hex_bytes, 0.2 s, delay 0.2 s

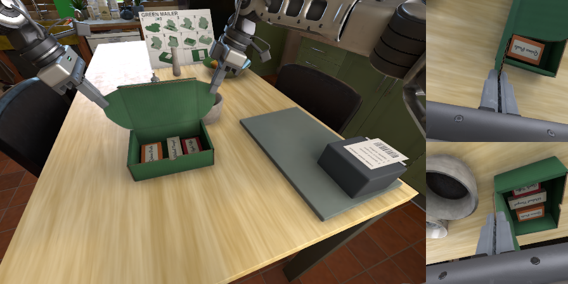R 0 228 480, -41 91 -2, 16 5 -99, 2. L -278 227 403, 36 91 19, 36 5 -93, 1. Base. Head -15 42. Camera 398, 0 67 74, 100 0 0

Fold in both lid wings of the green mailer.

7FF8988099697EAABCFFF80289980F96E80B531FFF800800800800800
